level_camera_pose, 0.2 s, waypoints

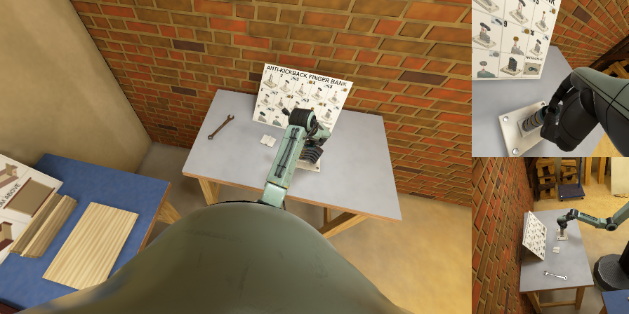R 319 726 526, -1 100 1, 91 0 41, 3, tips 22 40 128, 24 71 131, 8 54 76, -13 51 68. Base. Camera 1709, 0 85 53, 100 0 0
R580681382499600501591500541003t500500500i500500500m500500500r500500500 B500500500

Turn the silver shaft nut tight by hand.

R579682381500600500600500509000t501508496i502490495r500501499
